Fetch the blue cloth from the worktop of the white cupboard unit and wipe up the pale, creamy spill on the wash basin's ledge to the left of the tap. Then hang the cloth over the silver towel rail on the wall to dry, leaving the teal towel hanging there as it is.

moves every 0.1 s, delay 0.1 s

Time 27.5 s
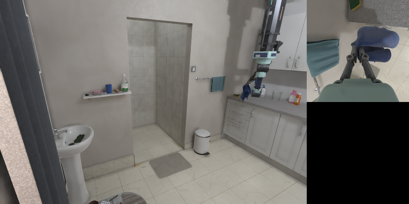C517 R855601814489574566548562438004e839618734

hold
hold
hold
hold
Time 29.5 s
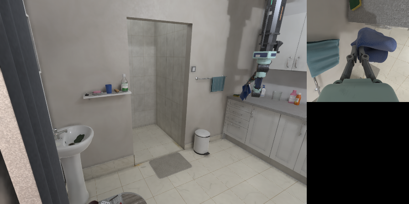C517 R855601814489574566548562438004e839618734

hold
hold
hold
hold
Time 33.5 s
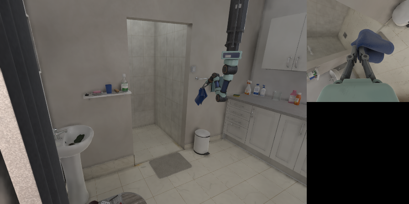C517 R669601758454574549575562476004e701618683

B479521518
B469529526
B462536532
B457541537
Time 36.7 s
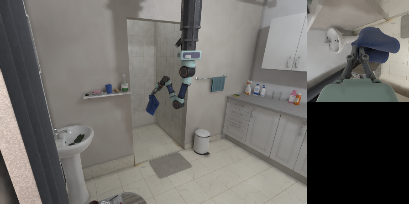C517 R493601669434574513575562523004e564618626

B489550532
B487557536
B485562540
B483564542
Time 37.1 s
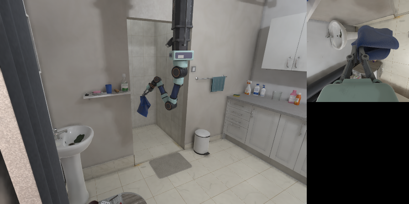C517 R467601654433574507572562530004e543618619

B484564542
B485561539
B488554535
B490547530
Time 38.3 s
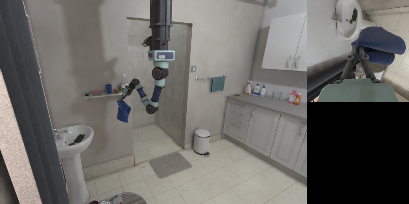C517 R413601613433574492564562545004e495618594

B498558535
B499563538
B500566540
B502565540
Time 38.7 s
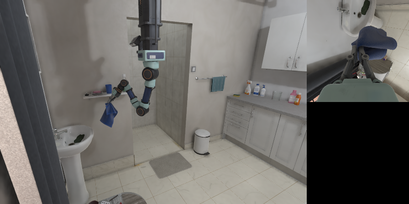C517 R388601593434574486559562551004e473618583

B504564539
B505556535
B505548530
B504539524
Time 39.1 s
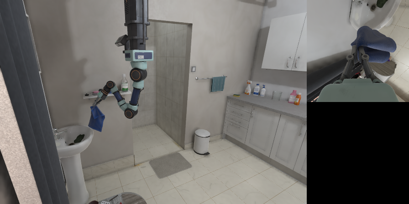C517 R363601570437574479553562558004e447618569

B503527517
B501515509
hold
hold
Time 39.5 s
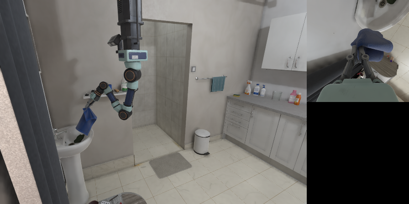C517 R354601561438574476551562560004e436618562

hold
hold
hold
hold
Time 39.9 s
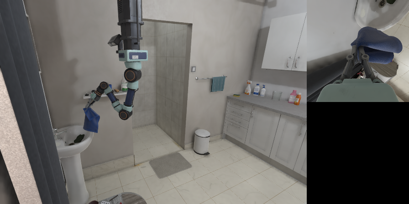C517 R355601561437574476551562560004e436618562

hold
hold
R500501500
R500505500e500505500
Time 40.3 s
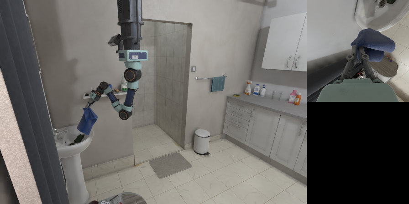C517 R354601561437574476551562560004e436618562

R500509500e499510500
R500513500e499514500
R500516500e499517500
R500521500e500521500
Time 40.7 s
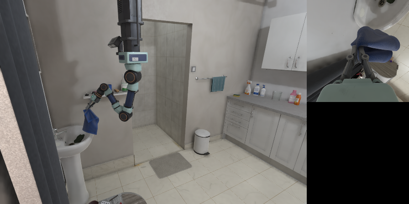C517 R354605561437574476551562560004e436622562

R500524500e502523500
R500527500e505523499
R500525500e504522499
R500522500e501521500
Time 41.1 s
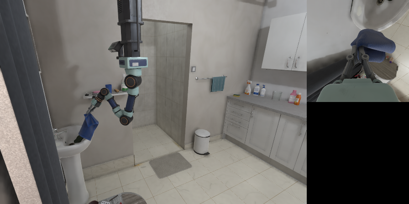C517 R354616561438574476551562560004e437631562

R500520500e499521500
R500520500e500521500
R500522500e501521500
R500521500e500521500
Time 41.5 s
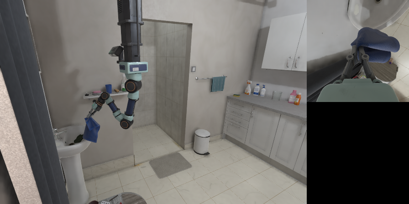C517 R354625561437574476551562560004e437640562

R500521500e500521500
R500520500e499521500
R500521500e500521500
R500521500e500521500
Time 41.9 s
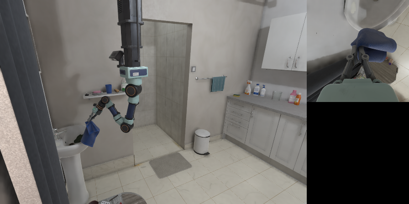C517 R354634561437574476551562560004e438649562

R500520500e499521500
R500521500e500521500
R500521500e500522500
R501522500e501522500
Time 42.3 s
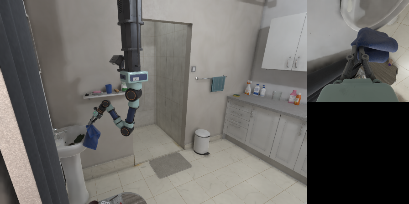C517 R354644561437574476551562560004e438658562

R500520500e500521500
R500521500e500521500
R500521500e499521500
R500521500e499522500
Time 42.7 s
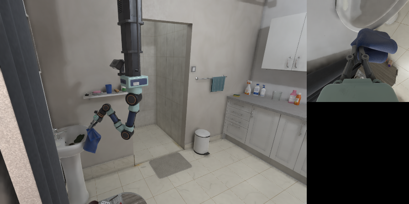C517 R354653561437574476551562560004e438667562

R500522500e500522500
R500522500e500522500
R500522500e500522500
R500521500e499522500
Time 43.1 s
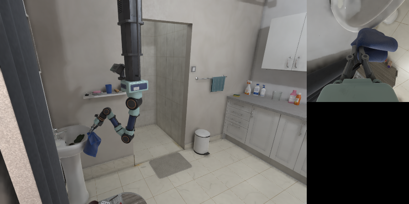C517 R355662561437574476551562560004e438677562

R500522500e500522500
R500520500e500521500
R500521500e501521500
R500520500e500521500
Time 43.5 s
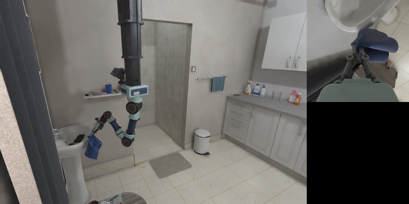C517 R355671561437574476551562560004e438686562

R500518500e497520501
R500514500e494519502
R500509500e496513501
R500505500e498506500
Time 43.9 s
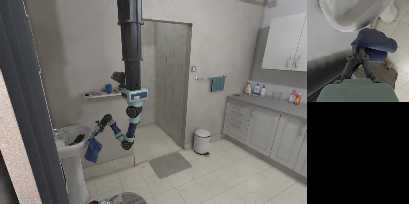C517 R355678561437574476551562560004e436694562

Re500501500
hold
hold
hold
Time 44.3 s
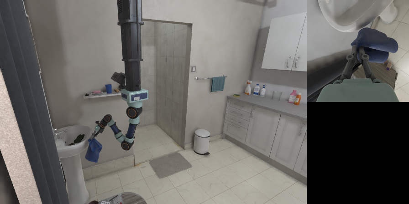C517 R355678561438574476551562560004e436696562

R500500500
hold
hold
hold
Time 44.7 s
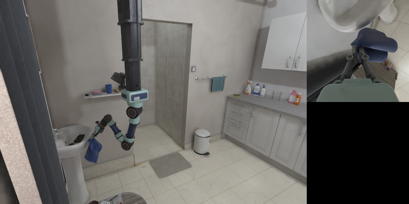C517 R355678561437574476551562560004e436696562

hold
hold
hold
hold
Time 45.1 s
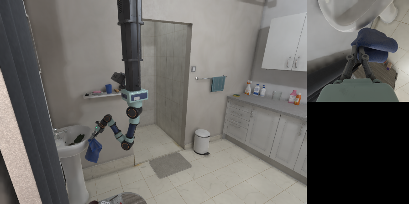C517 R355678561437574476551562560004e436696562

hold
hold
hold
hold
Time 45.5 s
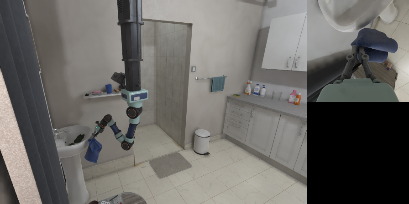C517 R355678561437574476551562560004e436696562

hold
hold
hold
hold
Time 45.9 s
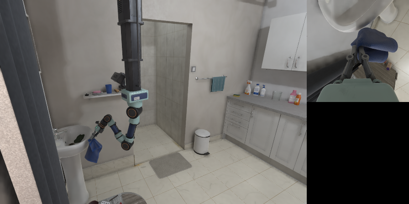C517 R355678561437574476551562560004e436696562

hold
hold
hold
hold
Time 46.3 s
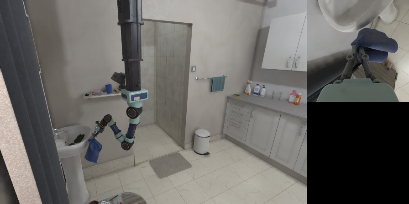C517 R355678561437574476551562560004e436696562

hold
hold
hold
hold
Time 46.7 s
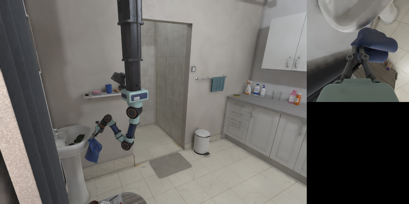C517 R355678561437574476551562560004e436696562

hold
hold
hold
hold
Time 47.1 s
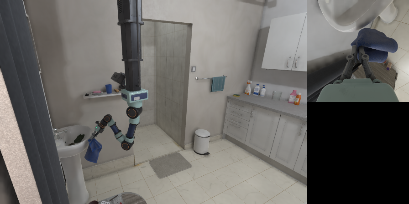C517 R355678561437574476551562560004e436696562

R494499499499503500500
R486497498498506500500
R476494496496510501500
R469492496494514501500
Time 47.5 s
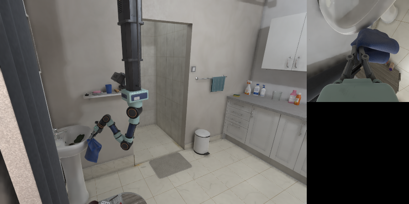C517 R351678561436574478554563555004e434695562

R466491496493516501500
R464491496493517502500
R464491495493518502500
R464491495493518501500
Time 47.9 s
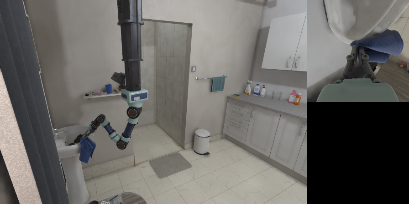C517 R336674559431571486564568535004e425692561

R463491496493518501500
R462491496493517501500
R462493496494516501500
R460495496495515502500
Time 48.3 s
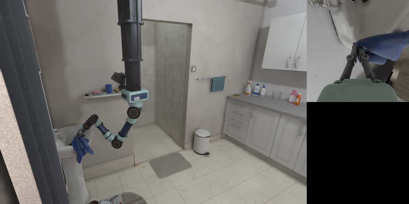C517 R321671557429570497570571512004e414688558

R456498496495512502500
R453501497496508501500
R450505498498505501500
R448508498
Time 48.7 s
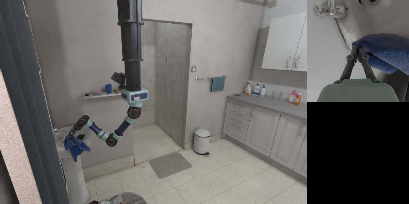C517 R302671556429570503570571497004e403681555

R446510498
R446510499
R453511499
R462513499
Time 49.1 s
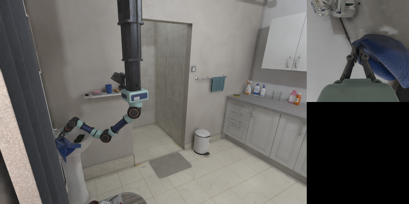C517 R279675555428570504570572497004e391670554

R473518499
R483521499
R491519500
R496515500
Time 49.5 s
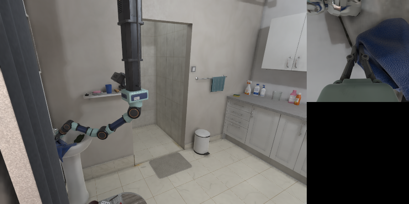C517 R269682555428569504569572497004e385662554

R499513501
R500512500
R500506500
hold
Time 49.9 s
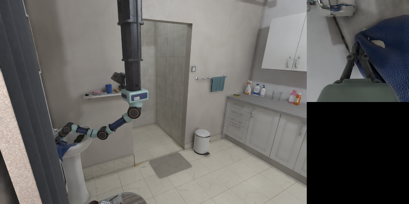C517 R268687555428569504569572497004e385662554

hold
hold
hold
hold
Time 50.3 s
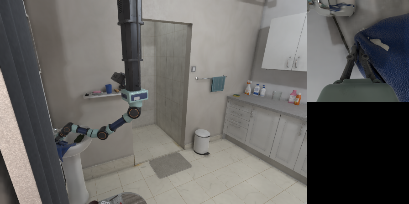C517 R268687555428569504569572497004e385662554

hold
hold
hold
hold
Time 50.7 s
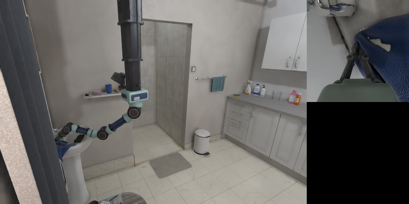C517 R268687555428569504569572497004e385662554

hold
hold
hold
hold
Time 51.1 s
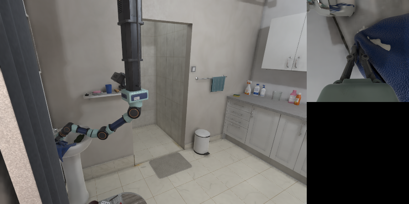C517 R268687555428569504569572497004e385662554

hold
hold
hold
hold
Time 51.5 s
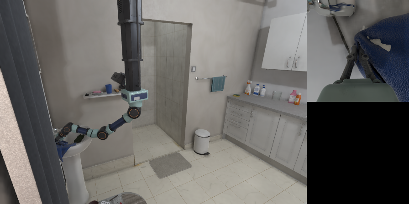C517 R268687555428569504569572497004e385662554

hold
hold
hold
hold
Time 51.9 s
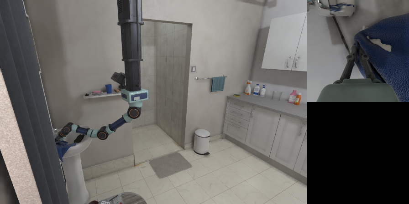C517 R268687555428569504569572497004e385662554

hold
hold
hold
R500492500
